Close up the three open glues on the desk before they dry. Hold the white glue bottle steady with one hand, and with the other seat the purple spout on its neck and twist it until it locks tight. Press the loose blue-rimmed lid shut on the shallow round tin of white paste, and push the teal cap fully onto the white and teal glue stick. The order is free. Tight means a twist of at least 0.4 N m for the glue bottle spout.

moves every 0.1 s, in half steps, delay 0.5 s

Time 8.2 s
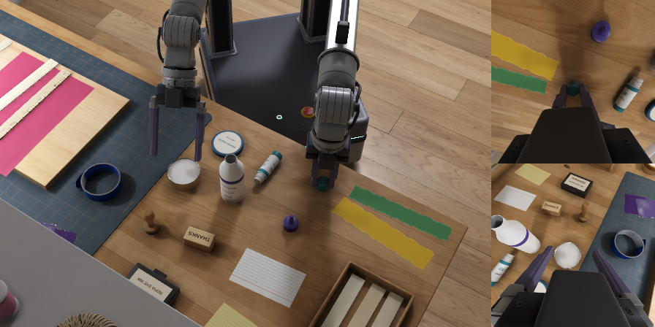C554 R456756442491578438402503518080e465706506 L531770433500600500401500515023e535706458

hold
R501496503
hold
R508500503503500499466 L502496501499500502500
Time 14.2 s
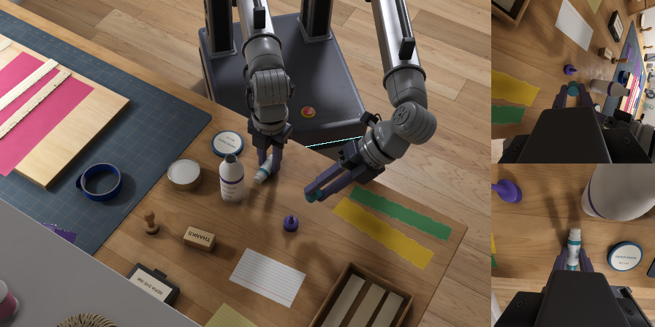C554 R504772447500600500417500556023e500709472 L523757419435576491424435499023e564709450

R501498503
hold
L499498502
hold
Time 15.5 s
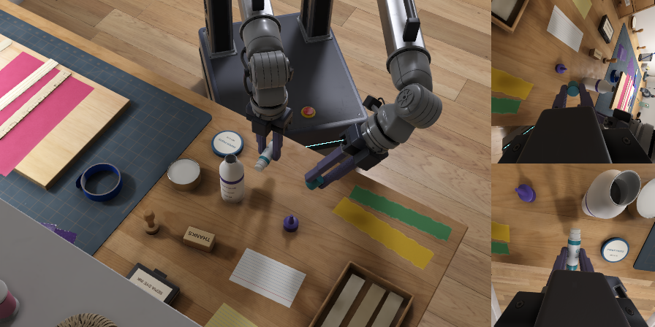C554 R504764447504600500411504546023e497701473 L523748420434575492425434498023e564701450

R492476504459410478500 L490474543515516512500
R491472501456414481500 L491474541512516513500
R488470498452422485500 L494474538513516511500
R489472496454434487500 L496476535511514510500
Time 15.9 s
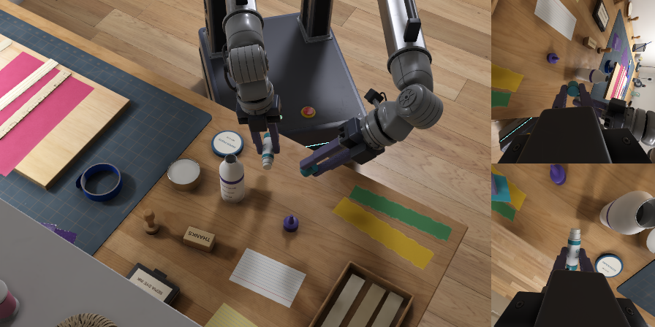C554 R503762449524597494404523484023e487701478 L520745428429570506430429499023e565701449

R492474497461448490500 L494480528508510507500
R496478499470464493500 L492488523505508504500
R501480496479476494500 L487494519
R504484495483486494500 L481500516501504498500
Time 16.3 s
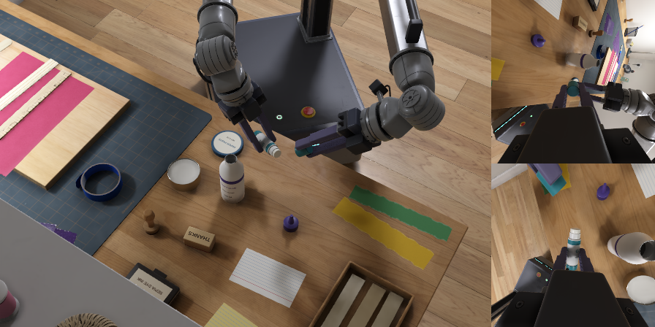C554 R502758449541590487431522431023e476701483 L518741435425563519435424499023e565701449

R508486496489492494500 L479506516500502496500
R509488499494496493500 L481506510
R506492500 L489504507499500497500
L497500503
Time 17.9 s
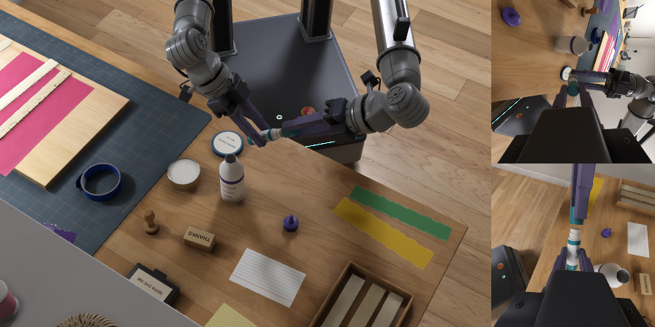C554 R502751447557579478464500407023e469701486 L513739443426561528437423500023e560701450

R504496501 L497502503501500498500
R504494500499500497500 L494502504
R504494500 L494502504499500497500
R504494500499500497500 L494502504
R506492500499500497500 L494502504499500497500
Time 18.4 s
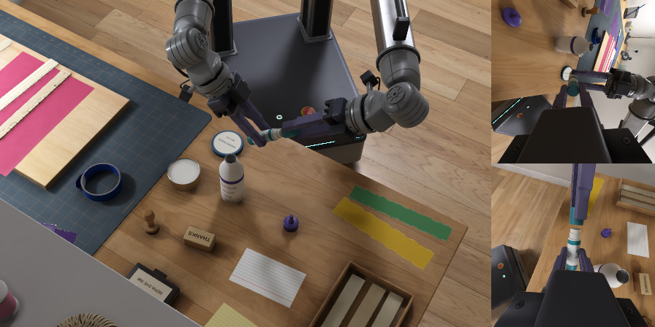C554 R502751447557579478464500407023e469701486 L513740443427562528436423501023e559701451

R506492500499500497500 L492502504499500497500
R506492500499500497500 L492502505499500497500
R506492500499500497500 L492504505500500496500
R506490500499500497500 L492504505
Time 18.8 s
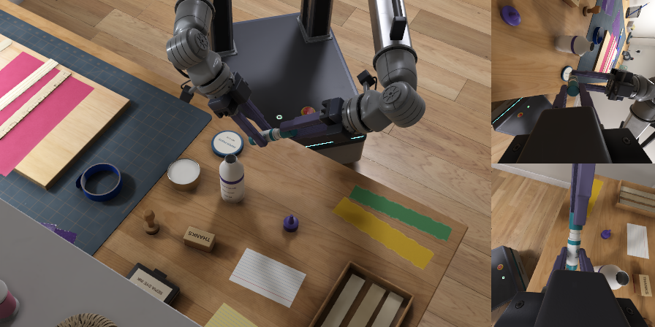C554 R503750447558579478464500407023e469701486 L511741444427563528435424501023e558701451

R507490498498500495500 L492502505497500497500
R509490499 L492502505
R509490499 L492504505
hold
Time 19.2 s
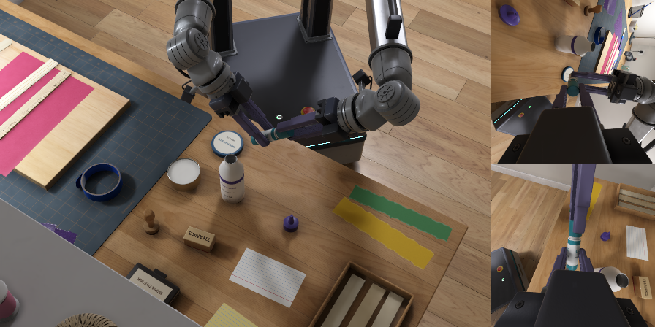C554 R504750447559577477464500407023e469701486 L510742444429565527433426501023e556701452

hold
R506492500500500496500 L495500502
R504494501501500498500 L499498502500502500500
R501496503 L501496503
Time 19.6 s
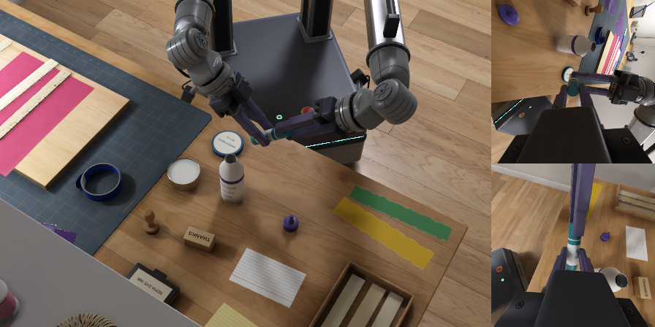C554 R503750447559577477464500407023e469701486 L510742444429565527433426501023e555701453

L501496503500500500500
R499498502 L502496501
L502496501500500500500
R499500502499500502500
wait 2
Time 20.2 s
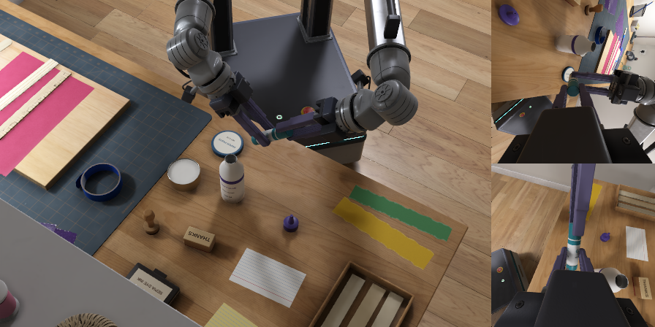C554 R504749447560577477464500407023e469701486 L510742444429565528433426501023e556701452

R499498502
L499498502500500500521
hold
hold
hold
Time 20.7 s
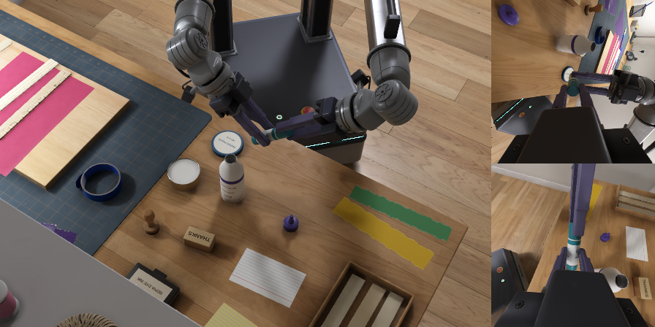C554 R504749447560577477464500407023e469701486 L510742444429565528433426501023e556701452

hold
R502496501
L502496501
R497500503501500503500 L509492499501500503500
R492504505502500505500 L517488495502500505500
R488510508508504507500 L526484493502500507500
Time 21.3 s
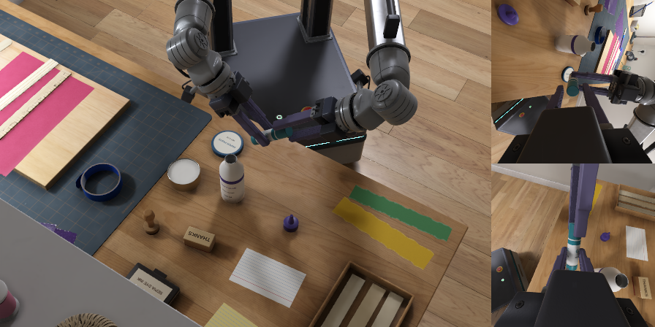C554 R503749447559577477464500407023e469701486 L510742444429565528433426501044e555701452

R488516508514510509500 L533480491503500510500
R495518509520518510500 L533484493504498508500
R501518509526528510500 L525488496
R505522508536546511500 L523494500
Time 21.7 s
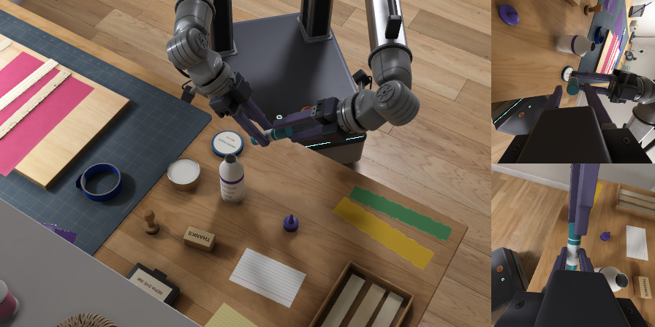C554 R502750447558579478464500407023e469701486 L512740443427563528435424501044e557701451

R508524507545560512500 L525496501500498500500
R511526504548572515500 L528496500
R509524503549582518500 L528496500500498500500
R506522500544588520500 L528498500500496500500
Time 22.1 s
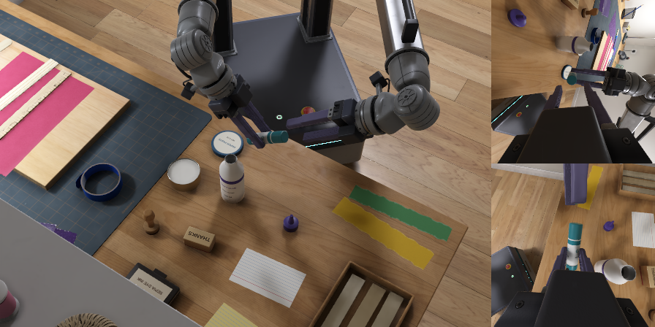C554 R502755449549586483449512415023e472701485 L518738442425559529438422499044e564701449

R504518500538590525500 L529498502
R502514494529590526500 L529498502503498499500
R503508492524590526500 L528498500503498499500
R501504492517582523500 L523498500
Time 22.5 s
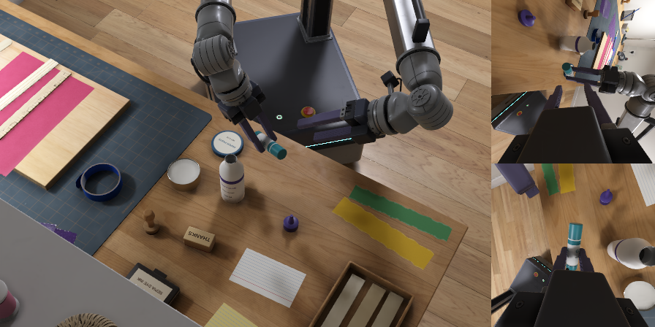C554 R503760449532594492412526461023e482701480 L523738441424559528438421498044e569701449

R498502493511570521500 L521496501500498500500
R500498496505548517500 L515496501500498500500
R499498497500530511500 L510496502
R500496500500514504500
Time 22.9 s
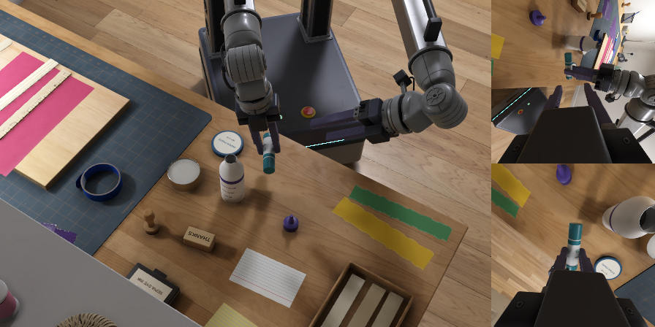C554 R504763448513599498403513518023e493701475 L528738441424559527438422495044e575701449

hold
L499498502
hold
hold
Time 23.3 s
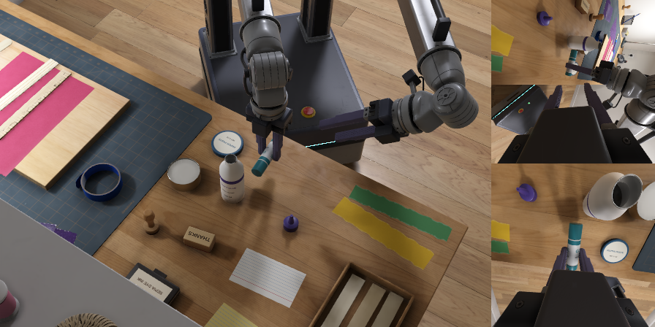C554 R504764446500600500416500554023e500701471 L532738441424559526438422495044e578701450

R500502500 L499502502
R500516500e500520500 L499516502e500520500
R499534502e499536502 L499532502e499536502
R499546502e499546502 L499544502e499546502
R499546502e499548502 L499546502e499548502
R499538502e500540500 L502538501e502540501
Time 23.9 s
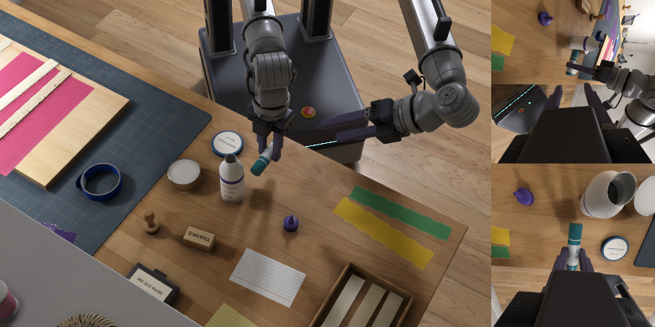C554 R504764446500600500417500555023e500701471 L532738441424559526438422495044e578701450

R501520503e500524500 L502520501e502524501
hold
R502498501 L499498502
R500498500
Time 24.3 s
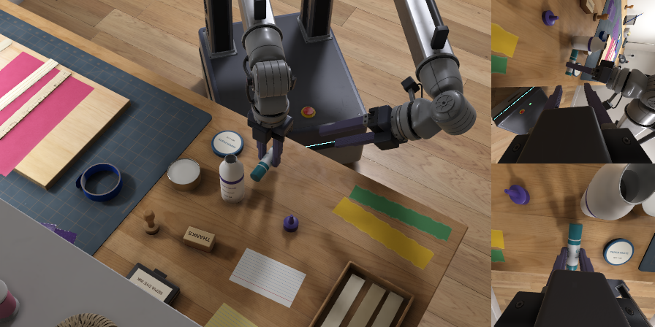C554 R504772446500600500417500555023e500709471 L532747441424559526438422495044e578709450

hold
hold
R499498502500502500524
hold
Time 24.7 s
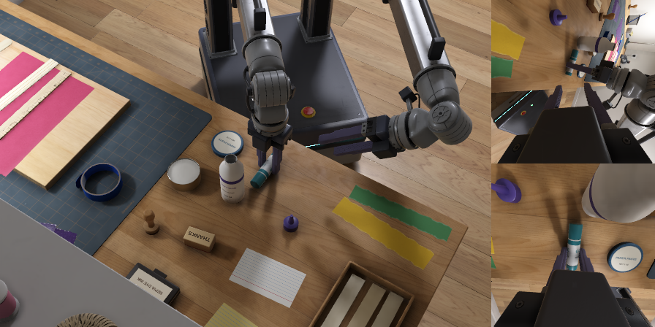C554 R504775446500600500417500555023e500712471 L532750441424559526438422495044e578712450

hold
hold
hold
hold
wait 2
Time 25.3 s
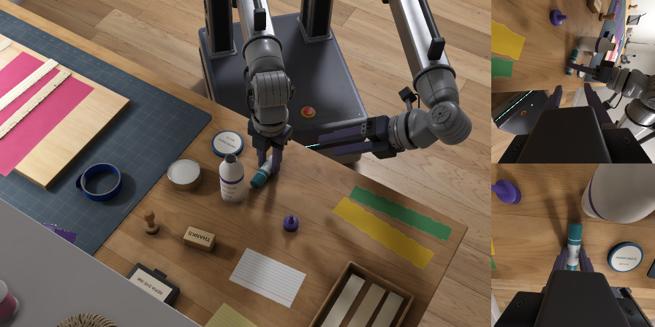C554 R503775446500600501417500556030e500712471 L532750441424559526438422495044e578712450

R502496501 L499496502
R502486501e500490500 L499486502e501490503
R499470502e499472502 L499470502e501472503
R499454502e499460502 L501454503e502460501
R499450502e499454502 L501450503e502454501
R501456503e499458502 L501456503e501458503
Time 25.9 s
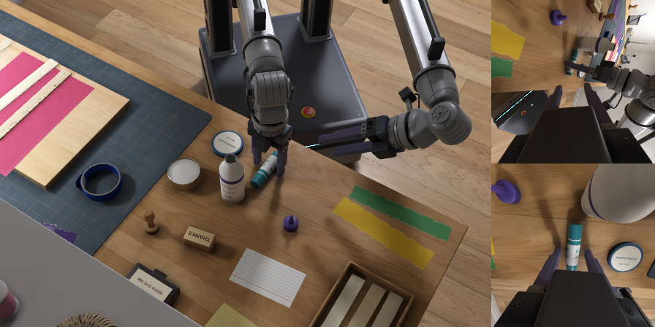C554 R503775446500600501417500556047e500712471 L532750441424559526438422495044e578712450

R501472503e499474502 L499472502e499474502
R500488500
hold
hold
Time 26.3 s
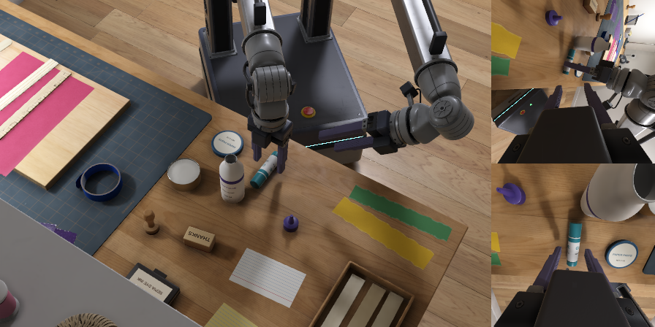C554 R504768446500600501417500556047e500705471 L532742441424559526438422495044e578705450

hold
hold
R493496508498500499534
R484496515
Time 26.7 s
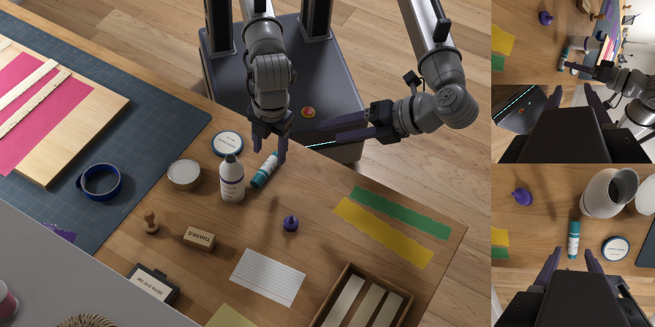C554 R504765446500600501417500556047e500702471 L532739441424559526438422495044e578702450

R469496527500502500500
R455496536500504500500
R438496547500506500500
R431496553500508500500
R434496552500508500500
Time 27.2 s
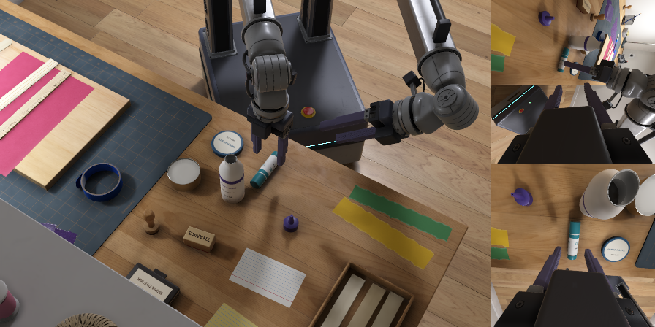C554 R503765447500600500417500556047e499702473 L532739441424559526438422495044e578702450

R445496544500506500500
R462496528499504502500
R476496519499504502500
R490496509
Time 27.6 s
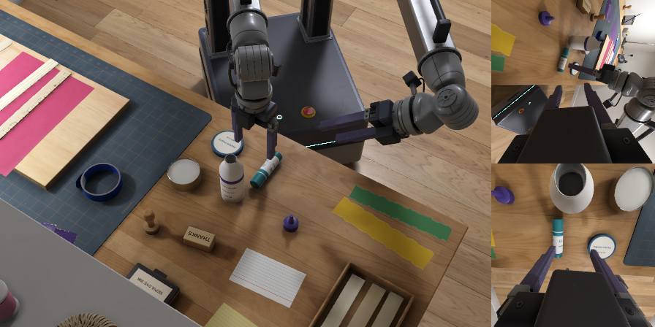C554 R492765455500600500419500558079e489702481 L532739441424559526438422495044e578702450

hold
hold
R499498502
R499508502e498510499 L502506501e502510501
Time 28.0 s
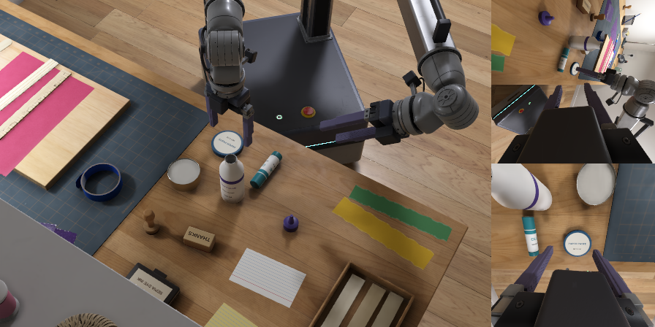C554 R482765463500600500421500562080e482702488 L532739441424559526438422495044e578702450

R499524502e498526499 L502524501e502526501
R500540500e500540500 L500540500e499540502
R500546500e500546500 L499546502e499546502
R501542503e500546500 L499542502e499546502
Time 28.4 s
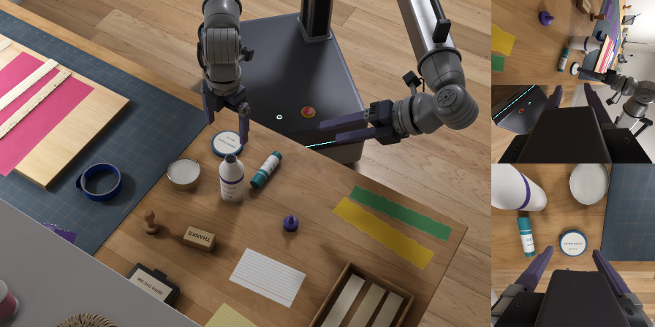C554 R481765463500600500422500562080e481702489 L532739441424559526438422495044e578702450

R501528503e500532500 L501528503e501532503
hold
hold
hold
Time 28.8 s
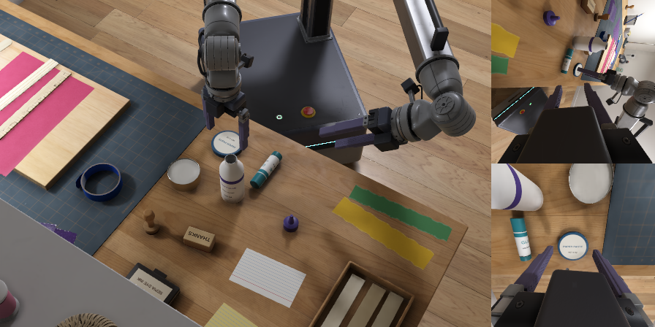C554 R481773463500600500422500562080e481709488 L532748441424559526438422495044e578709450

hold
hold
R501498503500500500460
R501498503500500500460
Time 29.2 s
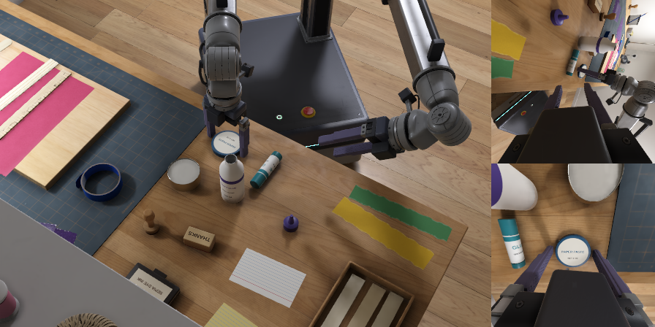C554 R481776463500600500422500562080e481713489 L532750441424559526438422495044e578713450

R499498502500500500460
R499498502
R499498502500500500460
R501498503500500500490
R501498503500500500490
R500498500500500500490
R500498500
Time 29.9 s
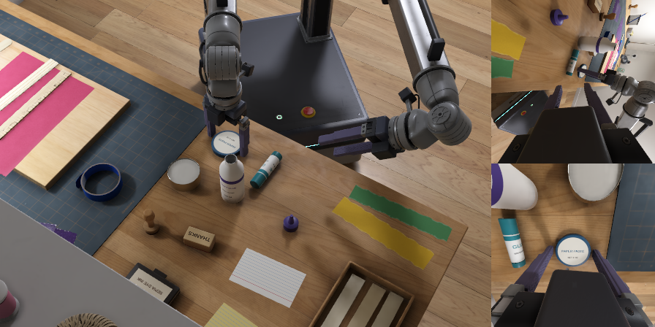C554 R481776463500600500422500562072e481713489 L532750441424559526438422495044e578713450

hold
hold
hold
hold
R499494502 L499492502
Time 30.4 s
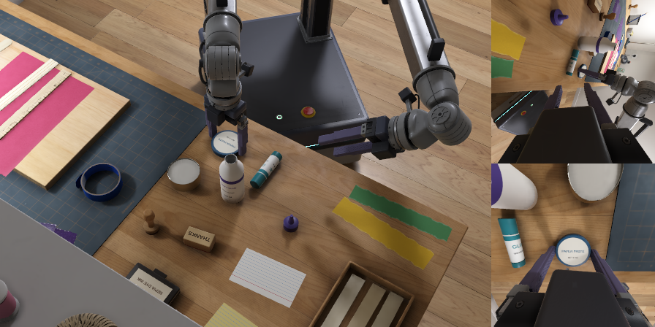C554 R481776463500600500422500562071e481713489 L532750441424559526438422495044e578713450

R499480502e499482497 L499480502e499482502
R501462503e499466497 L499462502e500466500
R501448503e501454498 L500448500e502454501
R502444501e501452498 L502444501e503452499
R500448500e499454497 L501450503e502454501
R500460500e499462497 L501462503e499462502
R499480502 L499480502
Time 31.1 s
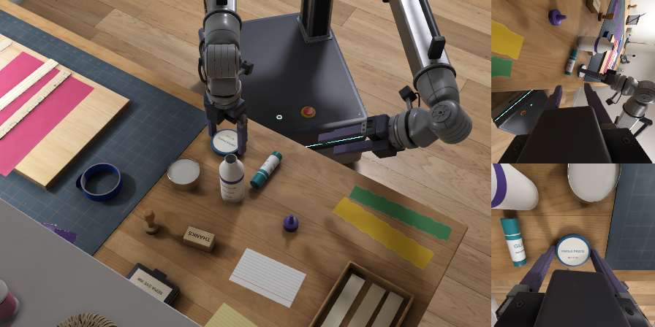C554 R481772463500600500422500562071e481710489 L532747441424559526438422495044e578710450

hold
hold
hold
hold
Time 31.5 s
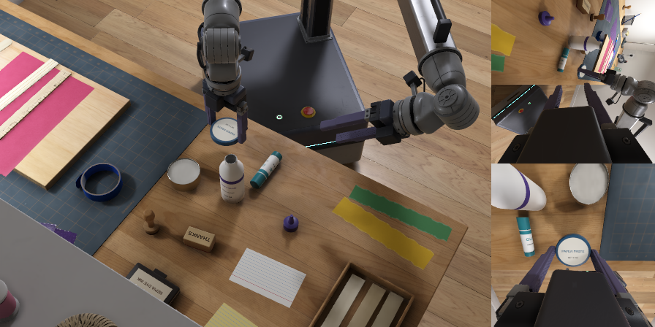C554 R481762463500600500422500562071e481700489 L532737441424559526438422495044e578700450

R493496495
R486496486
R471496470
R455498455
R439498441
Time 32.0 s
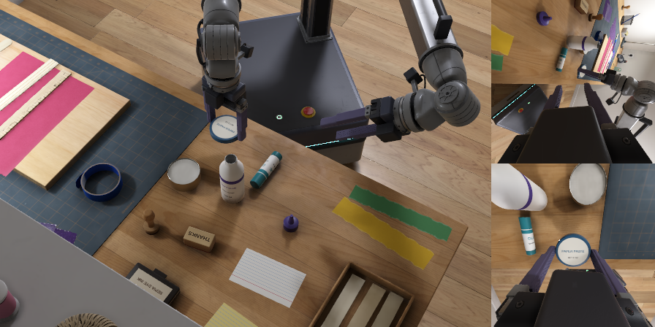C554 R481763463500600500422500562071e481700489 L532737441424559526438422495044e578700450

R431498434
R434498437
R446498450
R464496465
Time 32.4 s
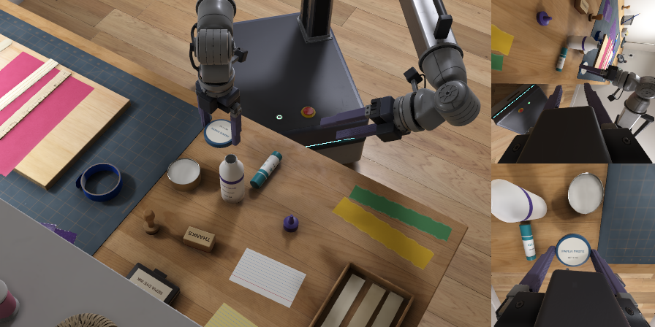C554 R476762458500600500422500562071e476700483 L532737441424559526438422495044e578700450

R476496478
R488496491
hold
hold
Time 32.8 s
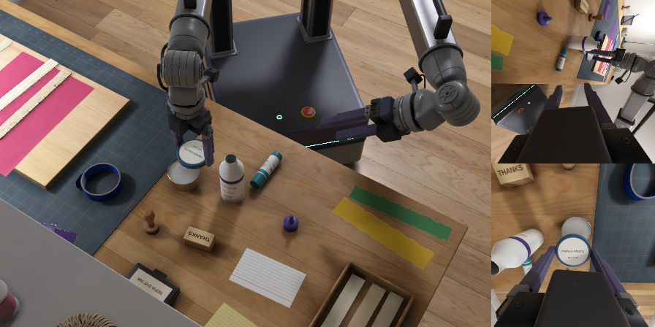C554 R461762444500600500422500562071e465700470 L532737441424559526438422495044e578700450

hold
R502502501 L501502503
R502514501e501518498 L501514503e501518503
R501530503e500532500 L499532502e499532502
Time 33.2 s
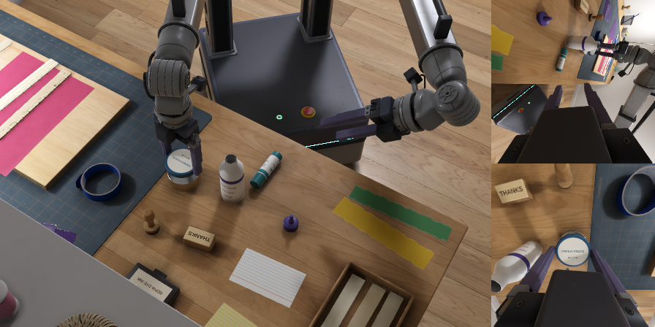C554 R459762442500600500422500562071e462700467 L532737441424559526438422495044e578700450

R501542503e500542500 L500542500e499542502
R501540503e498544499 L500540500e500544500
R500528500e499530497 L501528503e502530501
L501510503
hold
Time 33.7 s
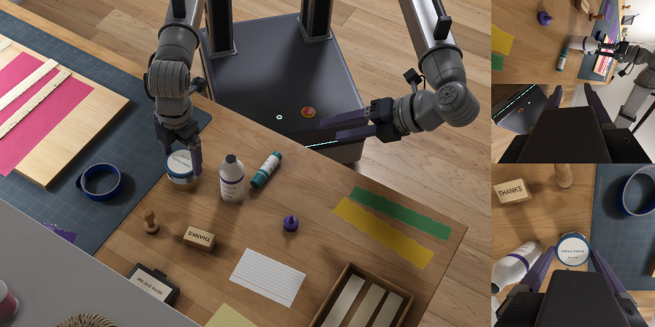C554 R459766442500600500422500562071e462703467 L532740441424559526438422495044e578703450

hold
hold
hold
R500494500 L500494500
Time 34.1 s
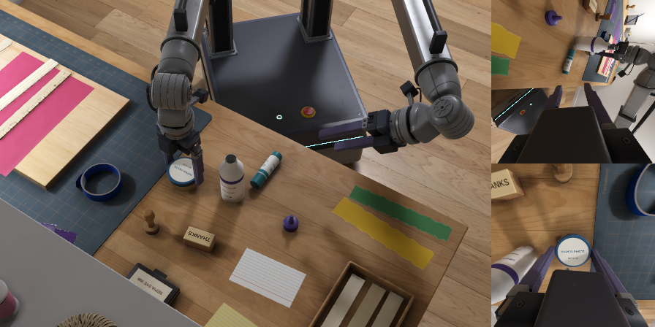C554 R459772442500600500422500563072e462709467 L532746441424559526438422495044e578709450

R500488500e500490500 L500488500e499490502
R501482503e500486500 L499482502e499486502
R501486503
hold
hold
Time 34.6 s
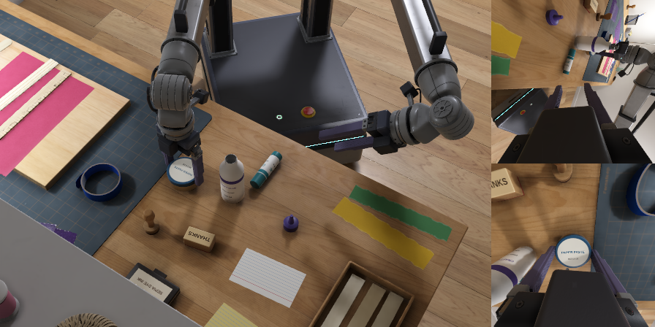C554 R459772442500600500422500562071e462709467 L532746441424559526438422495044e578709450

hold
hold
R501498503 L502498501
R499504502 L502504501
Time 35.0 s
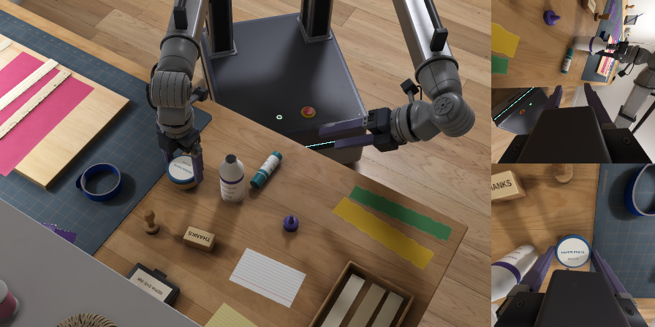C554 R459770442500600500422500562071e462707467 L532744441424559526438422495044e578707450

R499508502 L501508503
hold
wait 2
R501498503500500500510
hold
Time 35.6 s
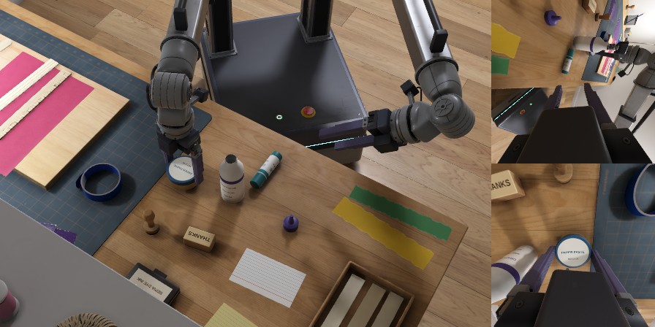C554 R459771442500600500422500562071e462708467 L532746441424559526438422495044e578708450

hold
hold
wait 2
L500498500
hold
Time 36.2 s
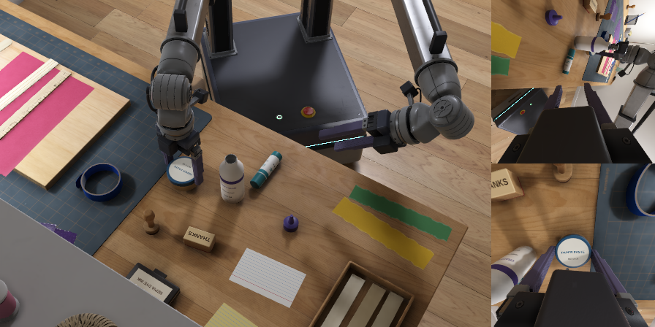C554 R459772442500600500422500562072e462709467 L532746441424559526438422495044e578709450

hold
hold
R500492500 L501492503
R500480500e500482500 L501480503e501482503
R501464503e500466500 L501464503e501466503
